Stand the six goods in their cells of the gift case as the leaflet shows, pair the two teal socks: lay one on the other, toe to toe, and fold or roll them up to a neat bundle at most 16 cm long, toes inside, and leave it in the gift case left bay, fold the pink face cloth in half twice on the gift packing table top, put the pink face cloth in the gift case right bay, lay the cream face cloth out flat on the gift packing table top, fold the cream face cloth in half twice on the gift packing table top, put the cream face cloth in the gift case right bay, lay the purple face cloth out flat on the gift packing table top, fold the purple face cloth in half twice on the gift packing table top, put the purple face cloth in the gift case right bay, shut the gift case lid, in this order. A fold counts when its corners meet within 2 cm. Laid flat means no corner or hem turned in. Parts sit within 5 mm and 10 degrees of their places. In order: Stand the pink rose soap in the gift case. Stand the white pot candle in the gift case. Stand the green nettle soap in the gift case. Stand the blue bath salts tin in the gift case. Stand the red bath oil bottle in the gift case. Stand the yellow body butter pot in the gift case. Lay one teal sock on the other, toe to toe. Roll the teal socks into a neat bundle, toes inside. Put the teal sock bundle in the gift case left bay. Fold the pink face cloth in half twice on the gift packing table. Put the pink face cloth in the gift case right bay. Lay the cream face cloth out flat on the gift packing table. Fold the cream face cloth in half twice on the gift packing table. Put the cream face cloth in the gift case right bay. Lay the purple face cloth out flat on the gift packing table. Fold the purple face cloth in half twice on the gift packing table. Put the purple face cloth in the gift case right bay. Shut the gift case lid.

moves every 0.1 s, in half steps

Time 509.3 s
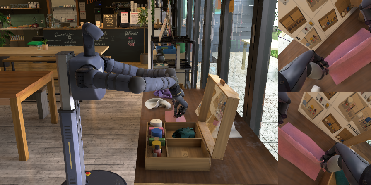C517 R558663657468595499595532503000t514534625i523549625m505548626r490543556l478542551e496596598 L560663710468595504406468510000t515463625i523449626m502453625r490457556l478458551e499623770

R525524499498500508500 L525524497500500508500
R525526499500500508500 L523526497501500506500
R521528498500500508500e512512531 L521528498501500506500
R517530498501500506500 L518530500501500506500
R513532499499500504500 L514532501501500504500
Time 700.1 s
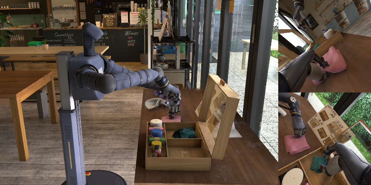C517 R544633625500600500589500546027t515526624i523568625m506567625r490540566l478540559e461584562 L551676681497593464507537593009t514471626i524448626m507447627r490460566l479461559e494635768

Lt503472490i497511495m499513493
Lr500500497
Lr500500497l501499497
Lt503474491
L500500500r500500497
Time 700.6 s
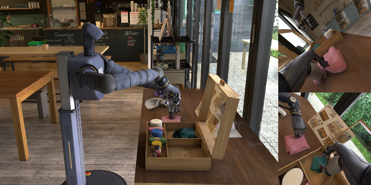C517 R544633625500600500589500546027t515526624i523568625m506567625r490540566l478540559e461584562 L551676681497593464507537593006t514469625i525449625m509449626r490460561l479460555e494635768

L500494498m496512494r500500497l500500498
L499488494t503473491l500500498
L498480489r500499497
L499472484l500499499e510482500
L500464480l500499499
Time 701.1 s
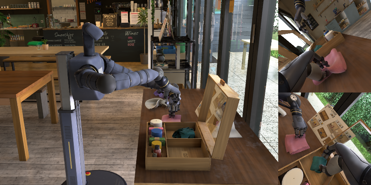C517 R544633625500600500589500546027t515526624i523568625m506567625r490540566l478540559e461584562 L550672679497593464507536593005t512469625i525449625m503449626r490460558l479460552e495633768

L499460477r500499499
L497460475502500500500l500499499
L497460475r499499499
L498460473r499499499
L498460473r499498499
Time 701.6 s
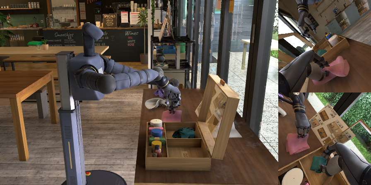C517 R544633625500600500589500546027t515526624i523568625m506567625r490540566l478540559e461584562 L550663673497594465507535593005t512469625i525449625m503449626r490459556l478459551e499628765

L497460475
L497462475
L498468479
L499474484
L499482487
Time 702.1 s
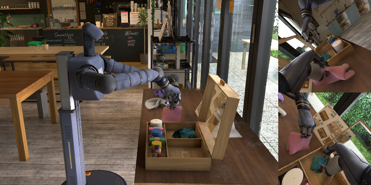C517 R544633625500600500589500546027t515526624i523568625m506567625r490540566l478540559e461584562 L550652666497594465507535593005t512469625i525449625m503449626r490457556l478458551e501623762

L500488492
hold
L500498500
hold
hold
hold
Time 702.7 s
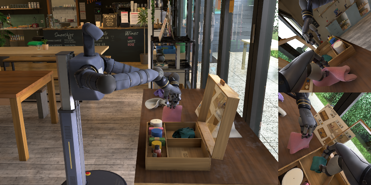C517 R544633625500600500589500546027t515526624i523568625m506567625r490540566l478540559e461584562 L550651665497593465507536593005t512469625i525449625m503449626r490457556l478458551e502623761

hold
hold
R493498492502498498500 L498492500
R485496484 L498486498
R473494474503498497500 L499476496e505480503
R464492466504496493500 L499466494e506478501
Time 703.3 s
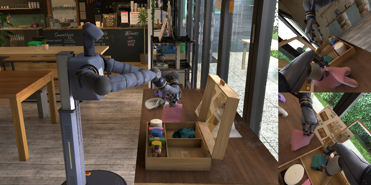C517 R540632621503600502588497548027t515526624i523568625m506567625r490540566l478540559e457585559 L550647664497593464507536593005t512469625i525449625m503449626r490457556l478458551e502621761

R458490456504494491500 L499458494e504482499
R451488451506494491500 L498454491e507478497
R450488448506494491500 L499452494e507476497
R452488449506494489500 L501452494e507474495
R458490456506496491500 L503452495e508474491
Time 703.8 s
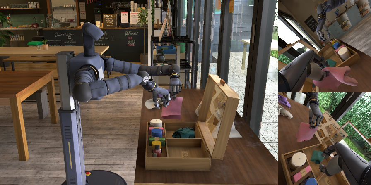C517 R528629608512599507584486552027t515526624i523568625m506567625r490540566l478540559e435590552 L550635663497594465507535593005t512469625i525449625m503449626r490457556l478458551e504615760

R464492466503496495500 L503454495e508472493
R476494476503496497500 L503460495
R485496484 L503468497
L503476497
R498500498500500500500 L500486498
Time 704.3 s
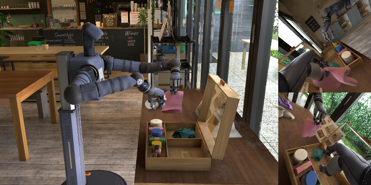C517 R523628603514598510583483553027t515526624i523568625m506567625r490540566l478540559e426593551 L550626661497593465507535593005t512469625i525449625m503449626r490457556l478458551e506609758

L500494500
hold
hold
hold
hold
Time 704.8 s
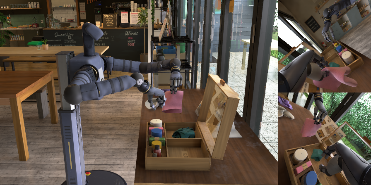C517 R523628603514598510583483553027t515526624i523568625m506567625r490540566l478540559e426593551 L550625661497593465507536593005t512469625i525449625m503449626r490457556l478458551e506608758

hold
hold
hold
hold
hold
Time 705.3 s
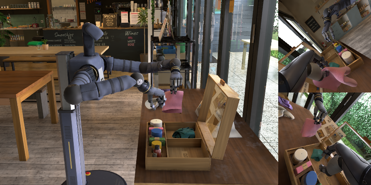C517 R523628603514598510583483553027t515526624i523568625m506567625r490540566l478540559e426593551 L550625661497593465507536593005t512469625i525449625m503449626r490457556l478458551e506608758

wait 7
L500500502
L501500504 B500500498
R498498498 B500500497
R497498497 L500498502500498500500 B500500496
R495500495500502500500 L499498504 B500500495
L500500508 B500500494
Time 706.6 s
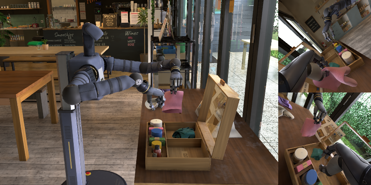C517 R521628601515598509584483552027t515526624i523568625m506567625r490540566l478540559e423593550 L550625661497593465507535593005t512469625i525449625m503449626r490457556l478458551e507609758

R496500497 L500500508498498500500 B500500493
R496500497 L502500511 B500500492
R497500495 L503500515500498500500 B500500491
L503500517502496500500 B500500491
R498500498500502500500 L503498517500496500500 B500500490
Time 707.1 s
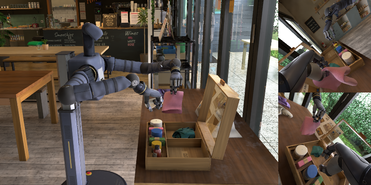C517 R518628597515598509585483549027t515526624i523568625m506567625r490540566l478540559e418593550 L550626660497593464507536593005t512469625i525449625m503449626r490457556l478458551e508609758

R496500497 L503498519500496500500 B500500489
R496498497 L503500521500496500500 B500500488
R496498497 L503500523500496500500 B500500488
L504500525500496500500 B500500487
R498500498 L505498525500496500500 B500500486
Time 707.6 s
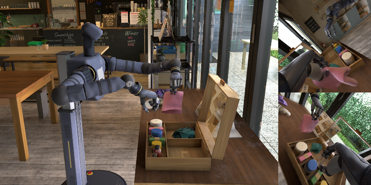C517 R514628592515598508588483545027t515526624i523568625m506567625r490540566l478540559e411594550 L550625659497593464508536593005t512469625i525449625m503449626r490457556l478458551e510610759

R496500498500502500500 L505498527500496500500 B500500485
R496500496 L505500527500494500500 B500500484
R496500498 L505500529500494500500 B500500483
R496500498 L507500533500494500500e493496531 B500500483
L507500535500494500500 B500500482
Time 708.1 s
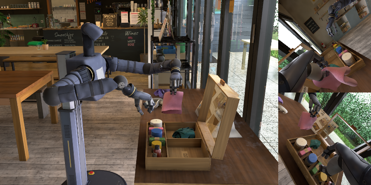C517 R506628584516598507591483538027t515526624i523568625m506567625r490540566l478540559e401594550 L550625658497593464509536593005t512469625i525449625m503449626r490457556l478458551e513610759

R498500500 L506500534500492500500 B500500481
R498500498500502500500 L506500536500492500500 B500500481
L507500538500494500500 B500500481
R498500500 L507498538500494500500 B500500480
R496500500 L508498540500492500500 B500500479
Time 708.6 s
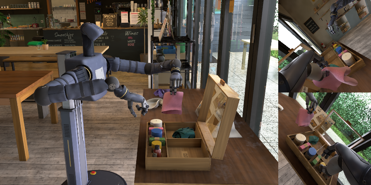C517 R498628577516598506594483531027t515526624i523568625m506567625r490540566l478540559e390594551 L549625657497593464510536593005t512469625i525449625m503449626r490457556l478458551e516611761

R496500498 L508500540500492500500 B500500478
L507500542500492502500 B500500478
R498498498 L508500542500492502500e490494538 B500500478
L508500544500490500500 B500500478
L509498545500490500500 B500500477
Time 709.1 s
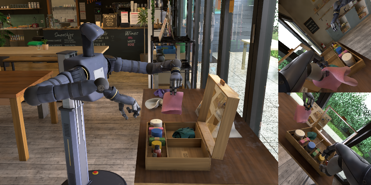C517 R488628570517598505596483524027t515526624i523568625m506567625r490540566l478540559e378594553 L549625656496593464510536593005t512469625i525449625m503449626r490457556l478458551e519610762

R498500498 L508498547500492500500 B500500476
R498500498500502500500 L509500545500492500500 B500500476
R498500498 L510500547500490500500 B500500476
R498500500 L509500549500490500500 B500500476
L510500549500490500500 B500500475
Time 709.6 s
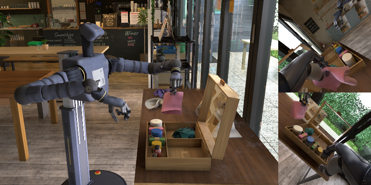C517 R475628562517598503598483513027t515526624i523568625m506567625r490540566l478540559e365595556 L549625656497593464510536593005t512469625i525449625m503449626r490457556l478458551e521610763

R498500500 L509500549502492500500 B500500475
L510500549502492502500 B500500475
L509500549500490502500e480490548 B500500475
L510500551500490500500 B500500475
L509498551500490500500 B500500475
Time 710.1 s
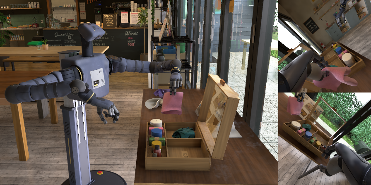C517 R463628556517598501598483504027t515526624i523568625m506567625r490540566l478540559e352595561 L549625656496593465510536593005t512469625i525449625m503449626r490457556l478458551e523609764

L508498552500490500500 B500500474
L511500549500490500500 B500500474
L510500549500490500500 B500500475
L510500552500490500500 B500500475
L511500553500490500500 B500500475
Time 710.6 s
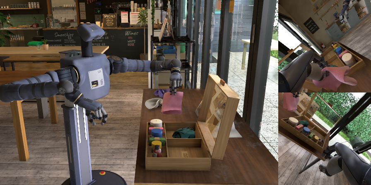C517 R449628551517598499598483494027t515526624i523568625m506567625r490540566l478540559e340595566 L549625656496593464510536593005t512469625i525449625m503449626r490457556l478458551e524607766

L512500551500490500500 B500500475
L510500550500490500500 B500500475
L509500551500490500500 B500500475
L507500549501490502500 B500500476
R501500502 L510498548501490502500 B500500476
